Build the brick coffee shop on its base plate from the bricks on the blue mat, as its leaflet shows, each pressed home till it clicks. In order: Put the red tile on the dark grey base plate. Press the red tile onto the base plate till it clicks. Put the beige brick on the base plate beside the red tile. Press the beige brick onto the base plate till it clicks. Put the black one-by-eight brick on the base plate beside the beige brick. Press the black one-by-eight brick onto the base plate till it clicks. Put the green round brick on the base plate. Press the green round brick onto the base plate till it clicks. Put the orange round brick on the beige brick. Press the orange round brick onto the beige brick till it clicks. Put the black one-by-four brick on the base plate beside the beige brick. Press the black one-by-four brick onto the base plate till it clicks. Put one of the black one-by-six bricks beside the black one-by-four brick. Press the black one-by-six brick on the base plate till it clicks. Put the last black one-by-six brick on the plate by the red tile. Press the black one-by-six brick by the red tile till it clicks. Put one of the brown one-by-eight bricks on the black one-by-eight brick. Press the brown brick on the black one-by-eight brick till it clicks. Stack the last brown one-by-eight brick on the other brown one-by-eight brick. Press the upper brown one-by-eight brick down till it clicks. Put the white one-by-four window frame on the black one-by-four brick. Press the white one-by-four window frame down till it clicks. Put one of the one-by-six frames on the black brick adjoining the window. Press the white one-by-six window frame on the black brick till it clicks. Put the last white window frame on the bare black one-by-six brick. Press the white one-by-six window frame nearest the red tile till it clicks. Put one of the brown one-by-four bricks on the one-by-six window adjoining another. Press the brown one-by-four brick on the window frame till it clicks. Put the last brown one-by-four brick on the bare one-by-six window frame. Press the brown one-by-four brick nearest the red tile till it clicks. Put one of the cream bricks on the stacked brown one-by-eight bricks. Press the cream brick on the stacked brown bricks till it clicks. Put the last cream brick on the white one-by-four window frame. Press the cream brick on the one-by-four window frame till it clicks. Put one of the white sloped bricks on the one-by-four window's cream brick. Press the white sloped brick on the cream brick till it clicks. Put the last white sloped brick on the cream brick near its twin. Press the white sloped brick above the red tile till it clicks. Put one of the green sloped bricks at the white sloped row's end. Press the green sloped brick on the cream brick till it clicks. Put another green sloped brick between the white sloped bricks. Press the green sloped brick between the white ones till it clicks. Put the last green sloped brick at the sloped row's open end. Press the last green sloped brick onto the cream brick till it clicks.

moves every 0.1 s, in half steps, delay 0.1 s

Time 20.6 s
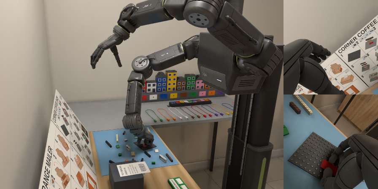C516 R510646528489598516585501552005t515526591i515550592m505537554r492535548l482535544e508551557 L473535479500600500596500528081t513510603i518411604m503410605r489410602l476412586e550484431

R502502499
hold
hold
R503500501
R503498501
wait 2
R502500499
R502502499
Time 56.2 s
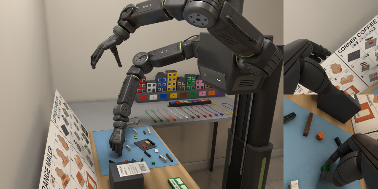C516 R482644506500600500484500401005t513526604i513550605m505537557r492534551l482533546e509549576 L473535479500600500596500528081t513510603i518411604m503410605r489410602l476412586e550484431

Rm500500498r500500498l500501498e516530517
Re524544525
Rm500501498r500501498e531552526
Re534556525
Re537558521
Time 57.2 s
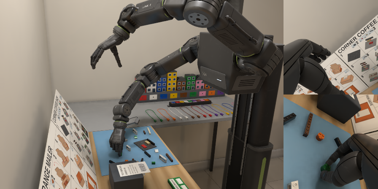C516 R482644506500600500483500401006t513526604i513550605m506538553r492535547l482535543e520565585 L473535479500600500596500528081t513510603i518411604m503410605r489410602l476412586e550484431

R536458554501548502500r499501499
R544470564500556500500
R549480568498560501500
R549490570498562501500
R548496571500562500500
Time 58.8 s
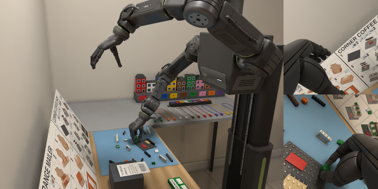C516 R500642535500600500414500449006t513526604i513550605m506538553r491536547l481535543e547570612 L473535479500600500596500528081t513510603i518411604m503410605r489410602l476412586e550484431

R501504497
R501506497
hold
R502504499
hold
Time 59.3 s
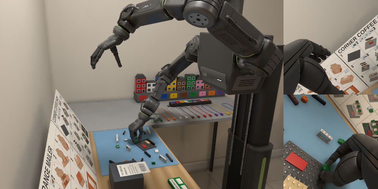C516 R500643535501600501414501450006t513526604i513550605m506538553r491536547l481535543e547570612 L473535479500600500596500528081t513510603i518411604m503410605r489410602l476412586e549484431

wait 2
R502502499t501504499i501496499
Rt500499500i500499500
R502500499i500501500
R504498498t500499500i500502500
R504496498t500498500i500502500
R502492499t500497500i499503500
R502482499t500495500i499507500m500498503r500499503l500498502
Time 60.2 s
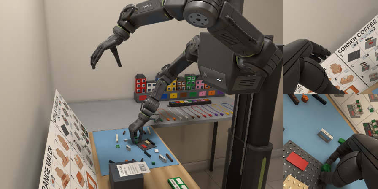C516 R500643535501600501414501450009t513524604i513552606m506538553r491536547l481535543e547570612 L473535479500600500596500528081t513510603i518411604m503410605r489410602l476412586e549484431

R502474499m500499503l500499502
R502476499t500498500i500504500m500499506r500499506l501498505
R502486499m500500504r500499504l501499503
hold
Rm500500502r500500502l500500501
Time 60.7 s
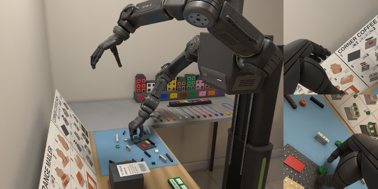C516 R500640535501600501414501450016t512520604i512559606m506537558r491534552l482533547e547569613 L473535479500600500596500528081t513510603i518411604m503410605r489410602l476412586e550484431

Rl500500501
Rm500500502r500500502
R511498506497500497500t500495500i500505500l500500501
R527496517490496491500t500492500i500508500m500500502l501500501
R534496525484494487500r500500501l501500501
R534496523484494487500l501500501
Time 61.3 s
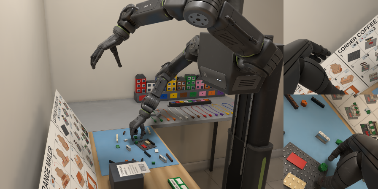C516 R503639537504600498414502449024t512515604i513564606m506537561r491534555l482533549e547567614 L473535479500600500596500528081t513510603i518411604m503410605r489410602l476412586e550484431

R524500516490496491500l500500501
R514502507
R508508503
R504516500
R506522499
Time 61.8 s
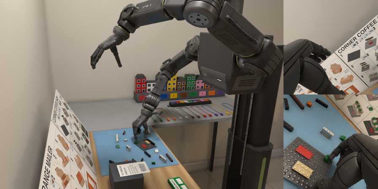C516 R506640540509599492416503447028t512512604i513567606m506537562r491534555l482533550e549563618 L473535479500600500596500528081t513510603i518411604m503410605r489410602l476412586e550484431

R506524499
R507526501i500501500
R507524501501500497500
R505518502
R504506500i501501501
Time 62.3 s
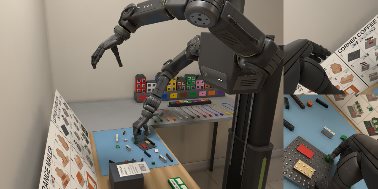C516 R506641539507599490415500447028t512512604i512566604m506537562r491534555l482533550e550564618 L474535479500600500596500528081t513510603i518411604m503410605r489410602l476412586e549484431

R503496501i501502501
R502488499i501502501
R502484499i501502501
hold
Ri500499500
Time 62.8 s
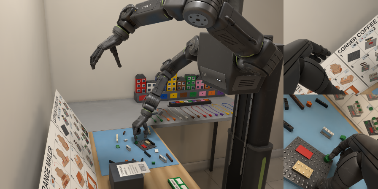C516 R506640540509599491416503447029t512512604i513569606m506537562r491534555l482533550e549563618 L473535479500600500596500528081t513510603i518411604m503410605r489410602l476412586e550484431

R504496498
hold
hold
R497490484501490502500t500505500i499495500
R491482465501480502500
R482482438502466504500t500501500i500498500
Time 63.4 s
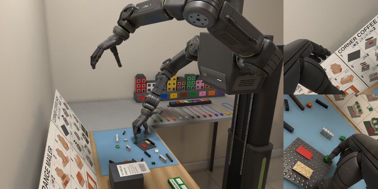C516 R506639539509599492416503446027t512512604i513566606m506537562r491534555l482533550e549563618 L473535479500600500596500528081t513510603i518411604m503410605r489410602l476412586e550484431

R477488421502456506500t501506499i501494499
R472492410501448508500t500501500i500498500e432514442
R471494406501444508500t500504499i500494499
R470496404501444508500t500499500i500501500
R471498406501444508500
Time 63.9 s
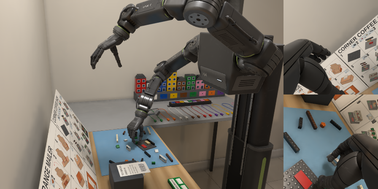C516 R501637524507600495437501422019t513517604i513560605m506537562r491534555l482533550e538565609 L473535479500600500596500528081t513510603i518411604m503410605r489410602l476412586e550484431

R472500403501444508500t500499501
R473502405503444507500
R473504405503446507500
R474508407503446507500
R476512419501454506500
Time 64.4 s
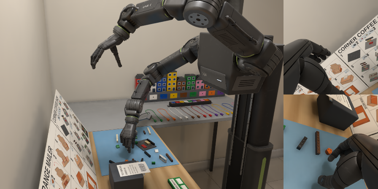C516 R495638504503600499473500404019t513517605i513561605m506537562r491534555l482533550e523565591 L473535479500600500596500528081t513510603i518411604m503410605r489410602l476412586e550484431

R481516434501462506500
R490514461500476504500
hold
R502500495
hold
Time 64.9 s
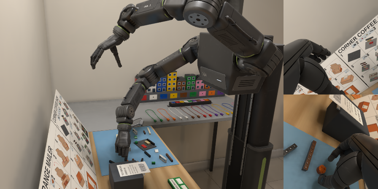C516 R490641491500600500498500400019t513517605i513561605m506537562r491534555l482533550e517566576 L473535479500600500596500528081t513510603i518411604m503410605r489410602l476412586e550484431

hold
hold
R504510500t500506500i500496500
R504518500
R506520499t500506500i500496500
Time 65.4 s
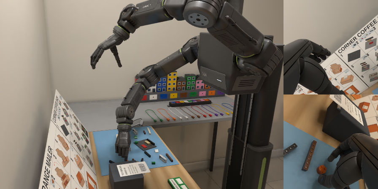C516 R490641491500600500498500400016t513520605i513560605m506537562r491534555l482533550e518566576 L473535479500600500596500528081t513510603i518411604m503410605r489410602l476412586e550484431

R504514500t500505500i500496500
Rt500505500i500496500
Rt500505500i500496500
Rt500505500i500496500
Rt500505500i500496500
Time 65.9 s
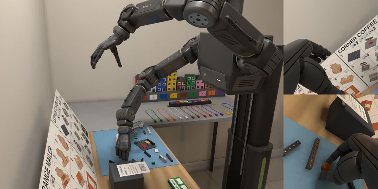C516 R491644491500600500498500400006t513527605i513554605m506537562r491534555l482533550e518568575 L473535479500600500596500528081t513510603i518411604m503410605r489410602l476412586e550484431

R502500499t500503499i500498499
Rt501507497i501494498m500500499r500500499l500500499
Rt501510496i502491497m500500497r500500497l501500498
Ri501492498
Ri501491498m500500497l501501498
Rt500508498m500500497r500500498l501500498
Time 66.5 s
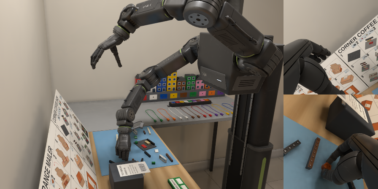C516 R491644491500600500498500400003t513529604i513553605m506537559r491534553l482533548e518568575 L473535479500600500596500528081t513510603i518411604m503410605r489410602l476412586e550484431

Rr500500498
Ri501491497m500500497r500500498l500500498
R508490508500498500500
R515472524500492500500t501509497m500500498r500500498l500500498
R527460549500482500500i501492498m500500498r500501498l500500498
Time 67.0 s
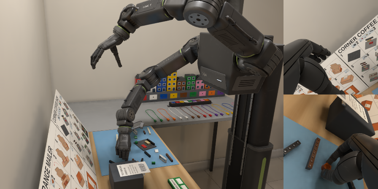C516 R491644492500600500498500400004t513528605i513552605m506537556r492534551l482533546e518568575 L473535479500600500596500528081t513510603i518411604m503410605r489410602l476412586e550484431

R540458579500472500500
R552468597500464500500
R557478608500460500500m500501499r500501498l500501499e522468586
R558486610501458497500
R558492612501458497500
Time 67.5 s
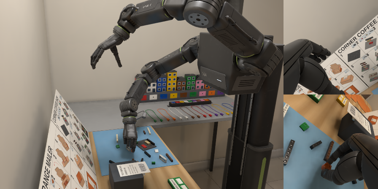C516 R499637507499600500517500402004t513529604i513553605m506537553r492535548l482534544e521562591 L473535479500600500596500528081t513510603i518411604m503410605r489410602l476412586e550484431

R558496610501458497500
R560500611499458498500
R554508601499462498500
R545518581502470499500
R529520553502480499500
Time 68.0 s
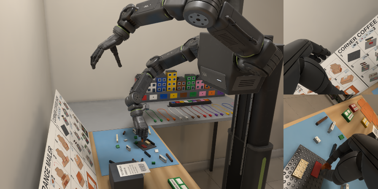C516 R510636530499600499545500411004t513529604i513553606m506538553r492535547l482534543e529557607 L473535479500600500596500528081t513510603i518411604m503410605r489410602l476412586e550484431

R518514527502488499500
R507506510
hold
hold
hold
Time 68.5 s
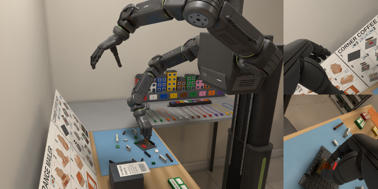C516 R514639537500600500554500416004t513529604i513553606m506538553r492535547l482534543e531556609 L473535479500600500596500528081t513510603i518411604m503410605r489410602l476412586e550484431

R502502499498500496500
R502504499498500494500
R502506499
R502504499
R502504499
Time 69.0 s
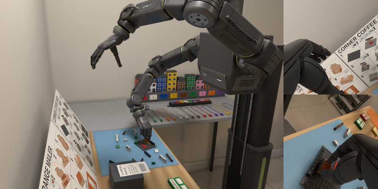C516 R514640537502600499554498416004t513529604i513553606m506538553r492535547l482534543e531557609 L473535479500600500596500528081t513510603i518411604m503410605r489410602l476412586e550484431

R502504499
Rt500507498i501490497r500501499l500501500
hold
hold
R501498497500498500500
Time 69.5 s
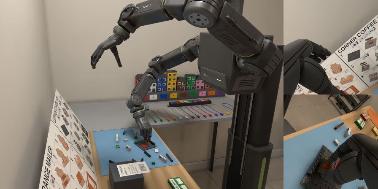C516 R514641537502600499554498416004t513529604i513553605m506538553r492536547l481535543e531558608 L473535479500600500596500528081t513510603i518411604m503410605r489410602l476412586e550484431

R501496497
hold
hold
R502500499
hold
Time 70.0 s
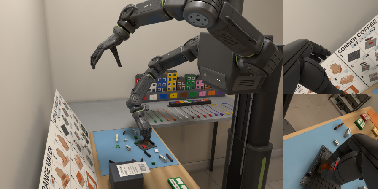C516 R514640537503600499554498416004t512529604i513552605m506538553r492536547l481535543e531558608 L473535479500600500596500528081t513510603i518411604m503410605r489410602l476412586e550484431

R504502498
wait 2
R502500499
Rt501507498i501494498
R502498499t500502499i500498499
Rt500499500i500501500
Rt500499500i500501500
Rt500498500i500502500
R502496499t500497500i500502500
R502492499t500493500i500505500m500500501r500499501l500500501
R504484498i500504500m500499505
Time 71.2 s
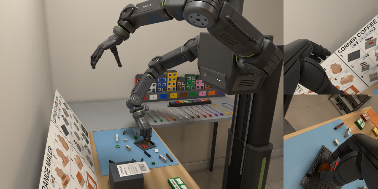C516 R514641537503600499554498416008t512526604i513555605m506538553r492536547l481535543e531558608 L473535479500600500596500528081t513510603i518411604m503410605r489410602l476412586e550484431

R504476498r500499504l501498504
R504478498m499500505r500499503l501497504
Rm499500505r500499506l501498505
Rl500500503
R502498499r500499504l500501502
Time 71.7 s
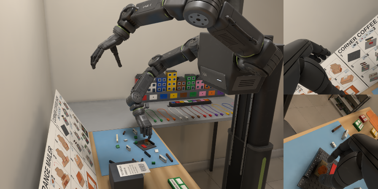C516 R514637537502600499554498416016t512520604i513559605m505537559r492534551l482532547e531556609 L473535479500600500596500528081t513510603i518411604m503410605r489410602l476412586e550484431

Rr500500502l500500501
Rm500500501l500500501
R496498506506498498500t501494500i500506500r500500501
R484496520512498493500t501492500i500508500
R477496527516498491500
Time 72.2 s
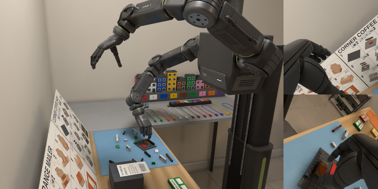C516 R513637538503600500555498416020t513517604i513562605m505537562r492534555l482533550e531556609 L473535479500600500596500528081t513510603i518411604m503410605r489410602l476412586e550484431

R477498527516498491500t500496500e480492484
R485500517512498493500
R492502508
R499508503
R501514502
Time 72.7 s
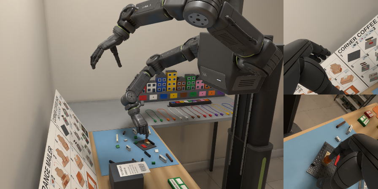C516 R509637543509599509556502417028t513512604i513567605m505537562r492534556l482533550e528555607 L473535479500600500596500528081t513510603i518411604m503410605r489410602l476412586e550484431

R501520502
R501524502
R501524502501500502500
R501522502
R501516502i499501501
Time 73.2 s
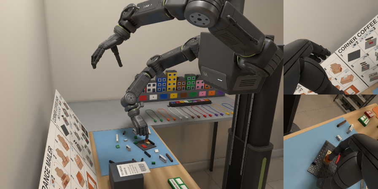C516 R509639542509599507556501417027t513512604i514566604m505537562r492534556l482533550e528556606 L474535479500600500596500528081t513510603i518411604m503410605r489410602l476412586e549484431

R501506502
R503496501
R503486501i498502501
R504484498
hold
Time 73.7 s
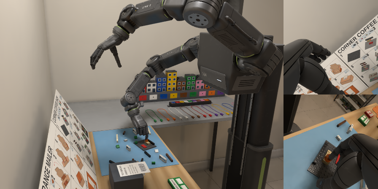C516 R509638543509599508556502417028t513512604i512568606m505537562r492534556l482533550e528556606 L473536479500600500596500528081t513510603i518411604m503410605r489410602l476412586e549484431

Ri501499500
R504496498
hold
hold
R501494476499510503500t500497500i500502500
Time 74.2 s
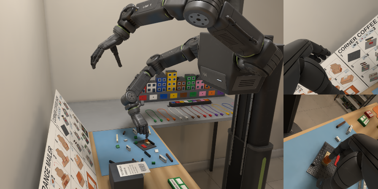C516 R509637543509599509556503417028t513512604i513567606m505537562r492534556l482533550e528555607 L473535479500600500596500528081t513510603i518411604m503410605r489410602l476412586e550484431

R501492452499522503500
R501492421498536505500t500498500
R500494402497544508500
R501496391497550508500e481514467
R502496386495552509500
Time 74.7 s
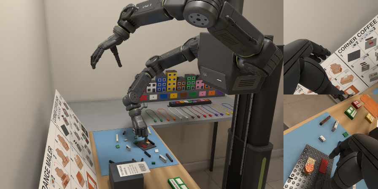C516 R509636530507600507538504408031t513509604i513569606m505537562r492534556l482533550e527557605 L473535479500600500596500528081t513510603i518411604m503410605r489410602l476412586e550484431

R501498384495552509500
R502502386495552509500
R501506384495552509500
R501510389495552509500
R502516402495546509500
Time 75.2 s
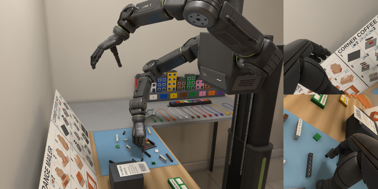C516 R508637506503600503501503400031t513509604i513569606m505537562r492534556l482533550e523562595 L473535479500600500596500528081t513510603i518411604m503410605r489410602l476412586e550484431

R501520421496536506500
R501516452498522505500
R501510476
R501504493499504503500
hold
